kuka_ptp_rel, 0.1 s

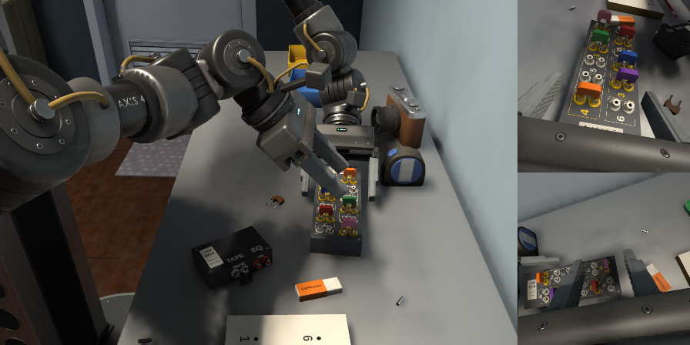R joints 33 18 -89 96 33 -72 -127, 502 -49 137, 68 6 -73, 9 -100 0, 49. L joints 40 16 -94 36 -15 45 -151, 497 73 23, 8 -89 -46, -100 -8 0, 100. Torso joints 945. Camera 538 -611 522, -21 80 -56, 97 24 -3

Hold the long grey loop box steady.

R: PTP_REL {A1 2.86, A2 0.47, A3 -5.44, A4 2.59, A5 4.72, A6 -2.38, A7 0.21}
R: GRIP(50.1)
L: PTP_REL {A1 0.60, A2 3.51, A3 0.77, A4 6.01, A5 -0.75, A6 -2.49, A7 0.35}
